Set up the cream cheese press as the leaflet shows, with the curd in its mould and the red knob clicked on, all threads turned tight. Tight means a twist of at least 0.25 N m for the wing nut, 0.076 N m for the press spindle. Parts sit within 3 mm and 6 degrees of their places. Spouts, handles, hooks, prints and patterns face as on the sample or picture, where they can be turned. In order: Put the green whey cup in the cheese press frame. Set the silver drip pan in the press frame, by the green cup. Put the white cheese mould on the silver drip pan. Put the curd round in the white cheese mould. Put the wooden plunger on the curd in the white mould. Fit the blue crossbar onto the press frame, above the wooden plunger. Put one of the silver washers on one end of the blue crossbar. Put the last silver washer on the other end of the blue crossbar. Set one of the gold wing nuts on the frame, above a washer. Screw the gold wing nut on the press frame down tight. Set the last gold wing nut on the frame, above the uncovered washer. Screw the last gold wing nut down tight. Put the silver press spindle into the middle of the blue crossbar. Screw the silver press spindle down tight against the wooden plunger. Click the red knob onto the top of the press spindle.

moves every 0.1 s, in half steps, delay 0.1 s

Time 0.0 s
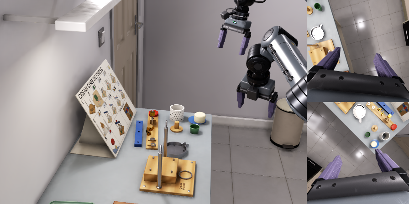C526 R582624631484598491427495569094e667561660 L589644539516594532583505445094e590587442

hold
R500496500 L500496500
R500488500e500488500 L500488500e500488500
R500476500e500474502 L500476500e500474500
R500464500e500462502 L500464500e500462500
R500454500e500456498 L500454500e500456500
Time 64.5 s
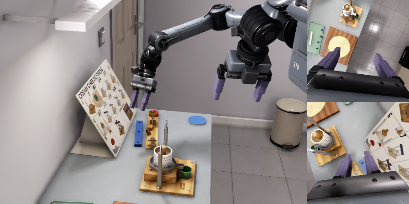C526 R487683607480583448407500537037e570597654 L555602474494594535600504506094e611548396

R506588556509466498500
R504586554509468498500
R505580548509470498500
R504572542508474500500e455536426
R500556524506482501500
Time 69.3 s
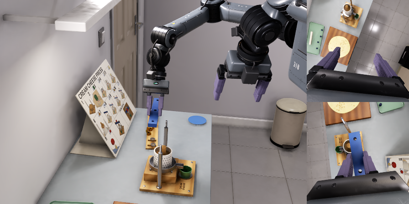C526 R507668564495588453401500511030e560585646 L555602474494594535600504506094e611548396

R526506413
R522510425498502500500
R513518454
R505522483500502500500
R503514496
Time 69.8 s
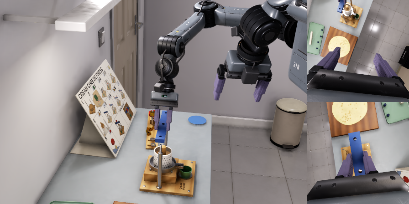C526 R512671546494588453401501513030e554589639 L555602474494594535600504506094e611548396

hold
hold
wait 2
R498502500
R498506500500500502500
R500508500
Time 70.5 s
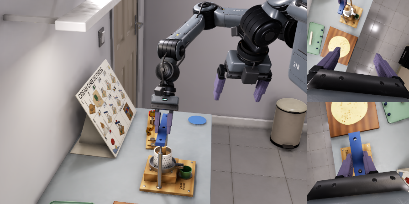C526 R512673545494588453401500514030e554590639 L555602474494594535600504506094e611548396

R502508502
R500510502
R500512500
R500508500
hold
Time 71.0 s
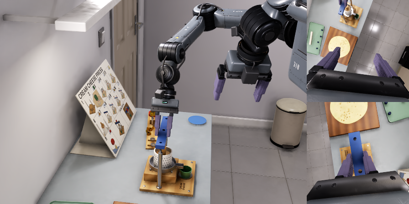C526 R512676546493588453401500514030e554591639 L555602474494594535600504506094e611548396

hold
hold
R500506500
R500514500
R500520500
R500520500
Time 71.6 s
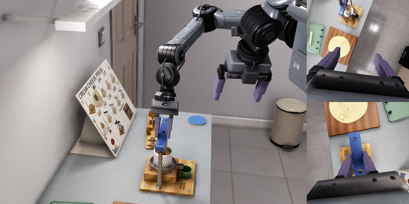C526 R512679546493588453401500514030e554592638 L555602474494594535600504506094e611548396

R500518500
R500516500500500500513
R500510500
hold
hold
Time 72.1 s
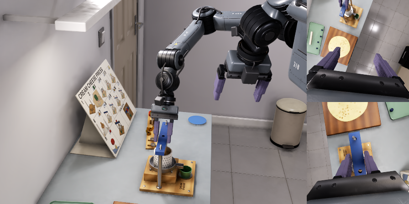C526 R512682546493588453401500514043e554594638 L555602474494594535600504506094e611548396

hold
hold
R500486502
R499472508500502500500
R485466524504514501500
R474468542506526501497
